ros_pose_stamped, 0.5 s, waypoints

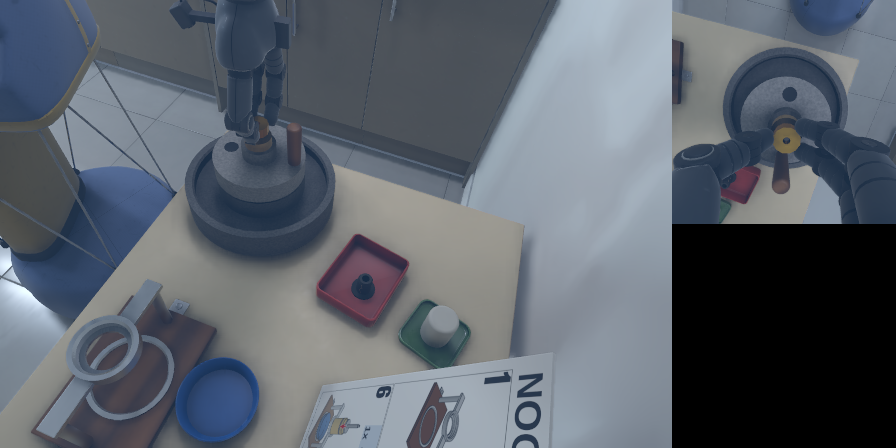R 606 -395 174, -1 0 -100, 20 98 0, 21, tips 0 -22 176, 15 21 178, -15 22 178. Camera 679 -870 577, 7 60 -80, 100 -2 8
pose: {position: {x: 0.6065, y: -0.3947, z: 0.1744}, orientation: {x: -0.099, y: -0.995, z: -0.001, w: 0.003}}
gripper: {position: 0.0214}
thumb: {thumb_x: 0.0000, thumb_y: -0.0221, thumb_z: 0.1755}
index: {index_x: 0.0152, index_y: 0.0211, index_z: 0.1775}
middle: {middle_x: -0.0152, middle_y: 0.0225, middle_z: 0.1780}

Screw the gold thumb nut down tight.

pose: {position: {x: 0.6057, y: -0.3939, z: 0.1747}, orientation: {x: -0.481, y: -0.877, z: 0.003, w: 0.003}}
gripper: {position: 0.0235}
thumb: {thumb_x: 0.0000, thumb_y: -0.0239, thumb_z: 0.1759}
index: {index_x: 0.0152, index_y: 0.0229, index_z: 0.1777}
middle: {middle_x: -0.0152, middle_y: 0.0241, middle_z: 0.1784}
